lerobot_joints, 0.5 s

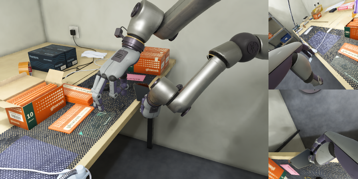R joints -41 92 54 -68 68 -52, 623 77 -2, 71 -69 -14, -9 11 -99, 8, tips 17 37 136, 24 65 137, 5 59 138, -11 30 88. L joints -4 37 96 -68 63 126, 594 366 157, 7 -1 -100, -17 -99 0, 88, tips 16 1 137, 27 -104 138, 5 -104 138, -11 -30 88. Camera 255 823 469, 45 -77 -45, -87 -50 0
{"right_j1.pos": -41.5, "right_j2.pos": 92.0, "right_j3.pos": 53.7, "right_j4.pos": -68.2, "right_j5.pos": 68.5, "right_j6.pos": -52.2, "right_grip.pos": 8, "right_thumb_x.pos": 17.0, "right_thumb_y.pos": 37.4, "right_thumb_z.pos": 136.3, "right_index_x.pos": 23.6, "right_index_y.pos": 64.8, "right_index_z.pos": 137.4, "right_middle_x.pos": 5.5, "right_middle_y.pos": 59.1, "right_middle_z.pos": 137.8, "right_ring_x.pos": -10.9, "right_ring_y.pos": 30.2, "right_ring_z.pos": 87.5, "left_j1.pos": -3.6, "left_j2.pos": 37.0, "left_j3.pos": 96.3, "left_j4.pos": -68.4, "left_j5.pos": 63.1, "left_j6.pos": 126.3, "left_grip.pos": 84, "left_thumb_x.pos": 16.5, "left_thumb_y.pos": 0.9, "left_thumb_z.pos": 136.8, "left_index_x.pos": 27.3, "left_index_y.pos": -104.0, "left_index_z.pos": 138.1, "left_middle_x.pos": 5.5, "left_middle_y.pos": -103.7, "left_middle_z.pos": 137.8, "left_ring_x.pos": -10.9, "left_ring_y.pos": -30.4, "left_ring_z.pos": 88.1}

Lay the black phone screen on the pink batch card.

{"right_j1.pos": -41.5, "right_j2.pos": 92.0, "right_j3.pos": 53.8, "right_j4.pos": -68.2, "right_j5.pos": 68.5, "right_j6.pos": -52.2, "right_grip.pos": 1, "right_thumb_x.pos": 16.4, "right_thumb_y.pos": 38.3, "right_thumb_z.pos": 136.5, "right_index_x.pos": 23.3, "right_index_y.pos": 57.2, "right_index_z.pos": 137.5, "right_middle_x.pos": 5.5, "right_middle_y.pos": 55.7, "right_middle_z.pos": 137.8, "right_ring_x.pos": -10.9, "right_ring_y.pos": 30.1, "right_ring_z.pos": 86.8, "left_j1.pos": -3.6, "left_j2.pos": 37.0, "left_j3.pos": 96.3, "left_j4.pos": -68.4, "left_j5.pos": 63.1, "left_j6.pos": 126.2, "left_grip.pos": 83, "left_thumb_x.pos": 16.6, "left_thumb_y.pos": 0.8, "left_thumb_z.pos": 137.0, "left_index_x.pos": 27.2, "left_index_y.pos": -103.7, "left_index_z.pos": 137.6, "left_middle_x.pos": 5.5, "left_middle_y.pos": -104.1, "left_middle_z.pos": 137.8, "left_ring_x.pos": -10.9, "left_ring_y.pos": -30.5, "left_ring_z.pos": 88.6}
